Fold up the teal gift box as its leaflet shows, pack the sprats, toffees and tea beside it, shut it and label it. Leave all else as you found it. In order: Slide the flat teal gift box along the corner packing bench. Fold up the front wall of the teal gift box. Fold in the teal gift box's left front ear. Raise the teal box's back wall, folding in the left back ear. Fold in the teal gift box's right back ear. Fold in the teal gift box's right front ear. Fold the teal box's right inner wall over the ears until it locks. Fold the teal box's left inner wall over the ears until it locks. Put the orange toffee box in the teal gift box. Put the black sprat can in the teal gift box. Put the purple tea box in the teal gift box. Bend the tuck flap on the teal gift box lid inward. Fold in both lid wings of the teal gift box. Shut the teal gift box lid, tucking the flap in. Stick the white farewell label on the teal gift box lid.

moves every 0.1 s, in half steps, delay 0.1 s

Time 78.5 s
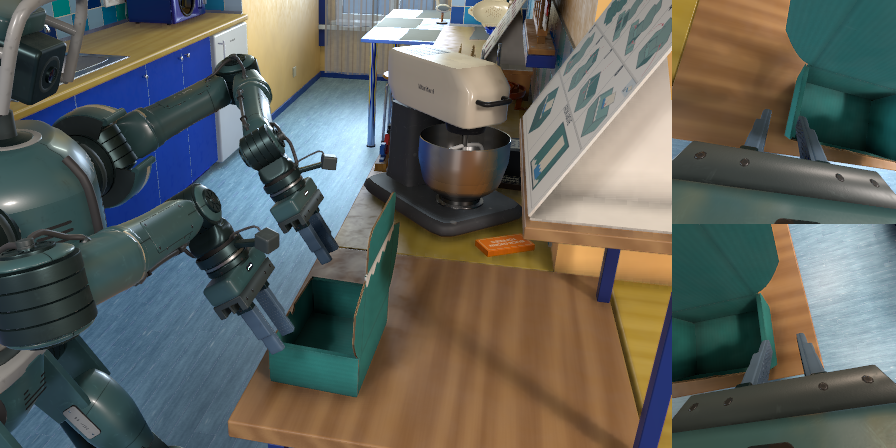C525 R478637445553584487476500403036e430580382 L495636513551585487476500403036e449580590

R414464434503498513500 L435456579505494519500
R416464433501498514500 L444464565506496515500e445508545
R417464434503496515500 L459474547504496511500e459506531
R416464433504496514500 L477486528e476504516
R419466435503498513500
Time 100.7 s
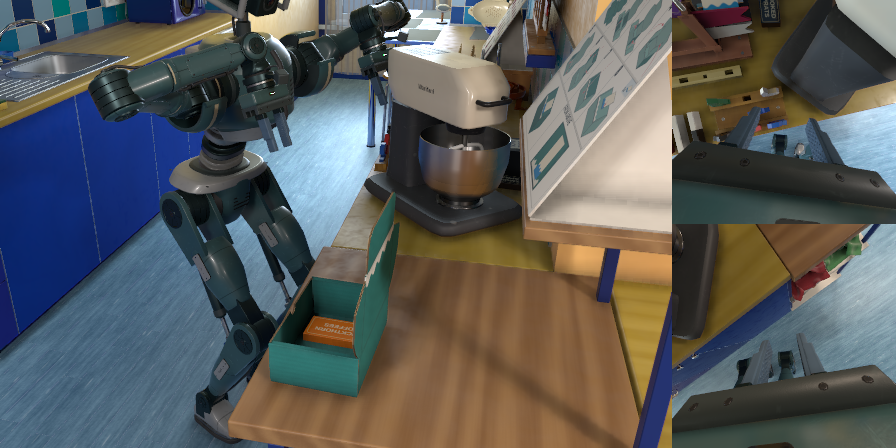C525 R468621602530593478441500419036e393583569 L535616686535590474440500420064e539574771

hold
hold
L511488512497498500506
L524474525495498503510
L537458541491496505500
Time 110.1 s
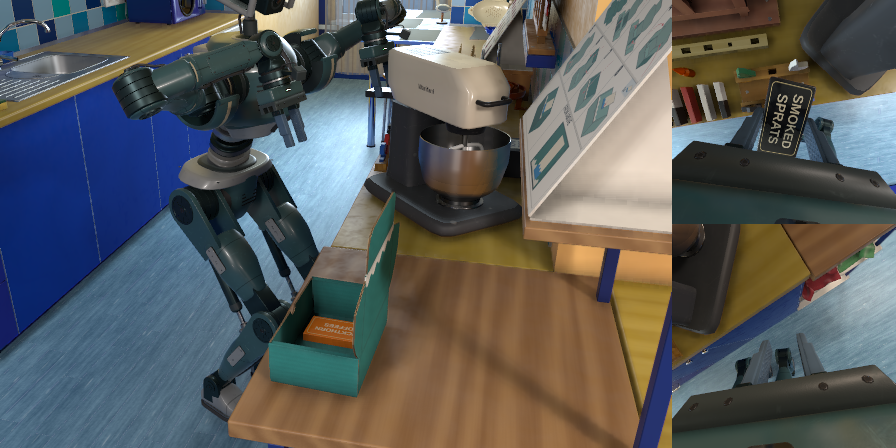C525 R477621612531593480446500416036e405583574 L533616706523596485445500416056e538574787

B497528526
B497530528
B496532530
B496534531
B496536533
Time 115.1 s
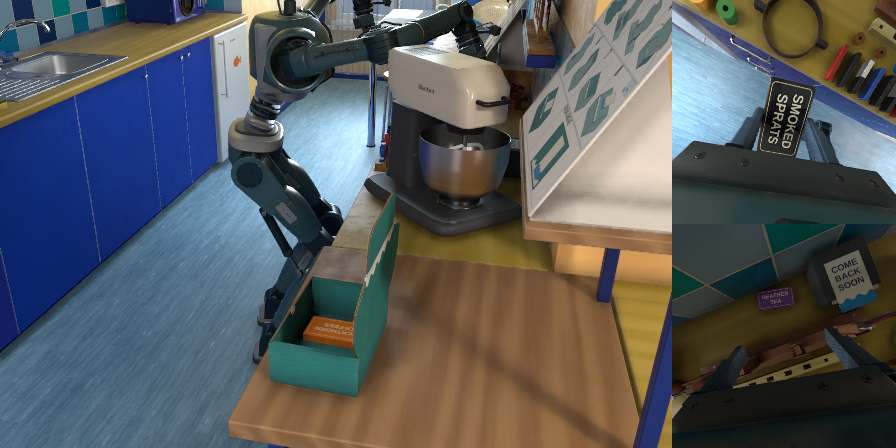C525 R606619732539590483461499408110e528581693 L532616854528596501503500400056e489574922

hold
hold
R500498500
R503500500
R514508499
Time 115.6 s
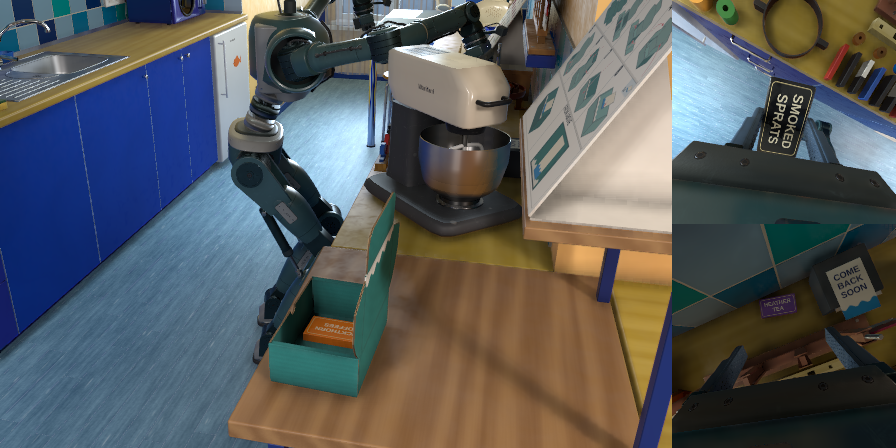C525 R610619731540590482460500408110e530581695 L531616854528596500503500400056e489574922

R529520496500502500500
R546534494500504500500
R555544493500506500500
R549554491
R540558489
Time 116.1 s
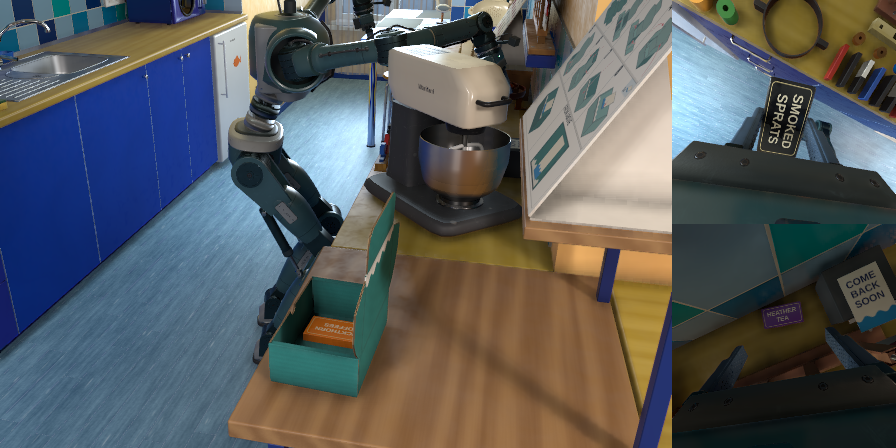C525 R620627730539590481457500410110e534585700 L531616854528596501503500400056e489574922

R533560488502502501500
R529560490
R527560489
R526562488500502500500
R526562488502502501500
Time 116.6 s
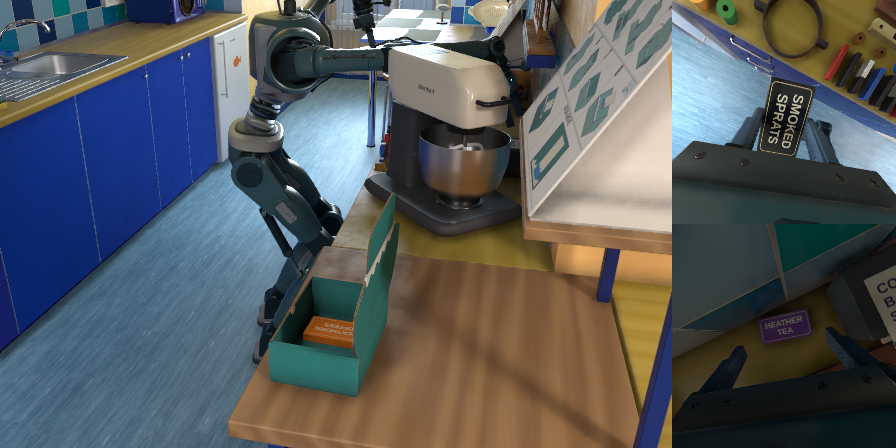C525 R629643727538591481456500410110e539593706 L531616854528596500503500400056e489574922

R527560489
R522548492
R515532494500500500500
R508516496
hold
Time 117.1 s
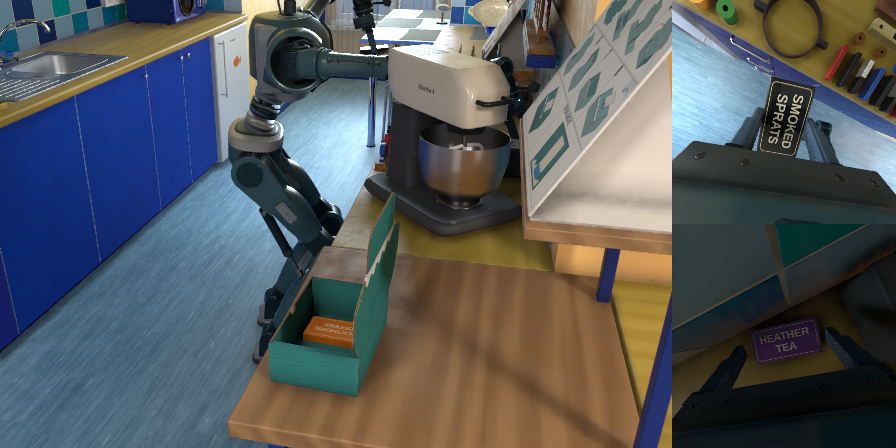C525 R634656725537591482455500411110e542600712 L531616854528596501503500400056e489574922

hold
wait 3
R498498499
hold
hold
hold
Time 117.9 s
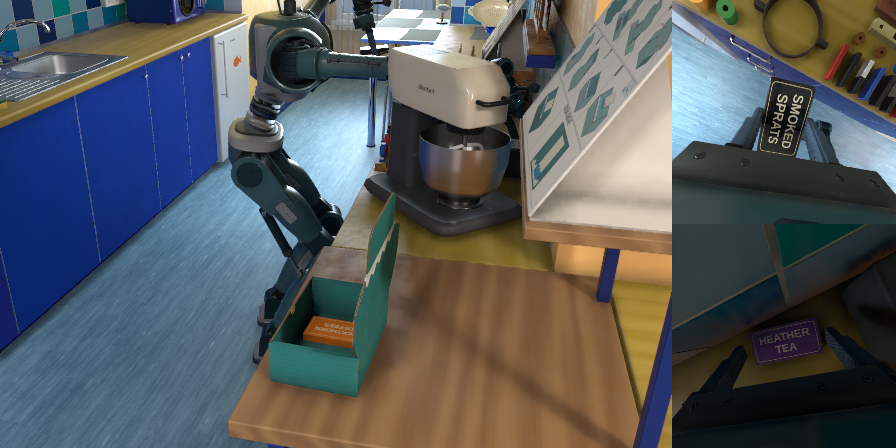C525 R634656725537591482455500411110e542600712 L531616854528596500503500400056e489574922

R500502500
R500506500
R500512500
R500512500500500503500
R498512499
R500512500
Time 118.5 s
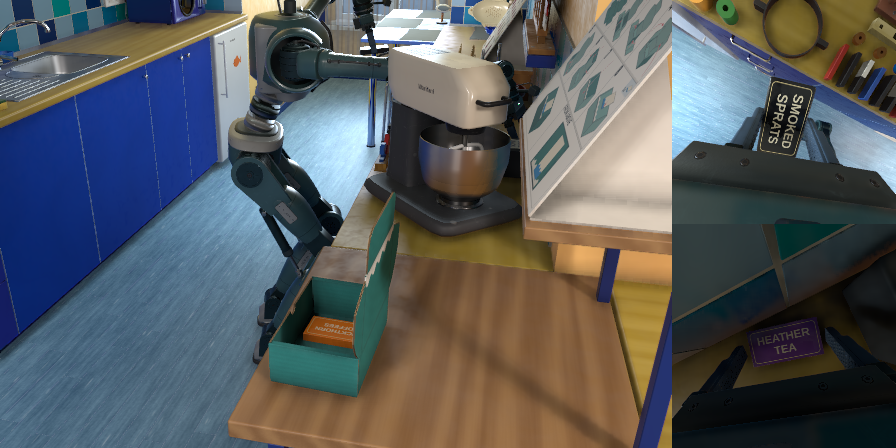C525 R634658725536592482455500411110e543601713 L531616854528596501503500400056e489574922

R500512500
R500510500
R500510500
R498512499
hold
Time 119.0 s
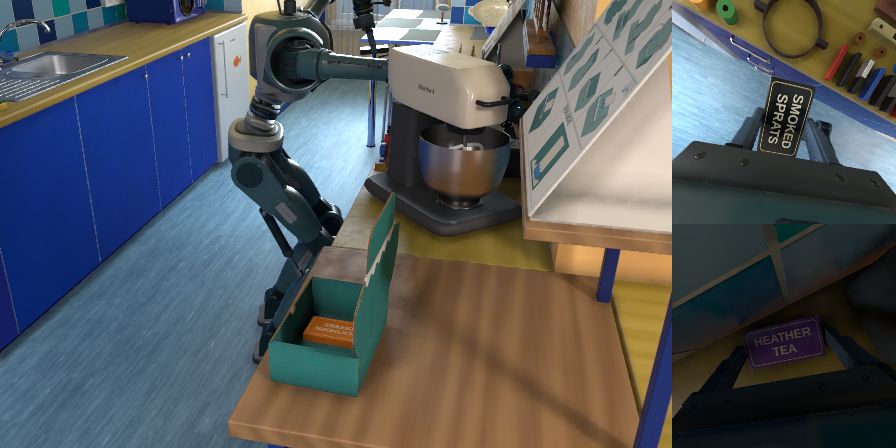C525 R634661725536592482455500411110e543603713 L531616854528596500503500400056e489574922

hold
hold
hold
R500500500500500500491
hold
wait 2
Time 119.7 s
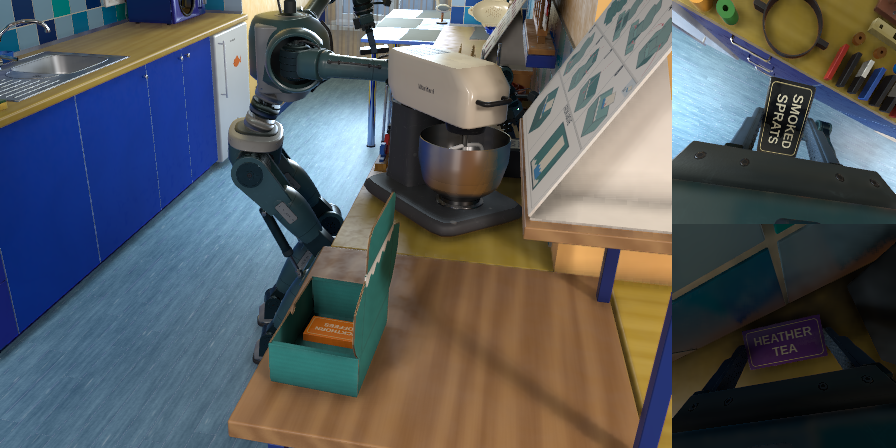C525 R634662725536592482455500411104e543603713 L531616854528596500503500400056e489574922

R500498500
R500494500500500500496
R500484500
R496464502
R488444505
R475424511500500497500
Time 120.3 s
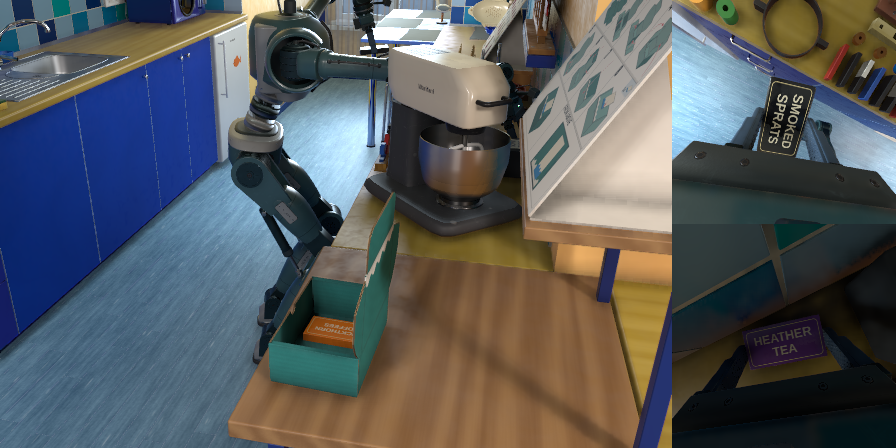C525 R634658725536592482455500411103e542601712 L532616854527596500503500400056e489574922

R466412516e478446464
R460406517500498497500
R459406518498498499500
R452410517498498499500
R445416517498496499500
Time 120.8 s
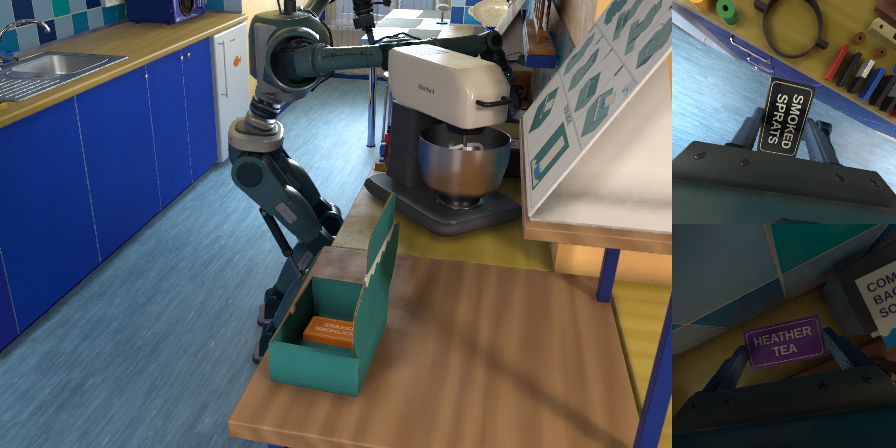C525 R625635728539590481456500410103e537589704 L531616854528596501503500400056e489574922

R430432515498494499500
R416446514500492500500
R408468514500490503500
R401484517502486504500
R397496521503484505500
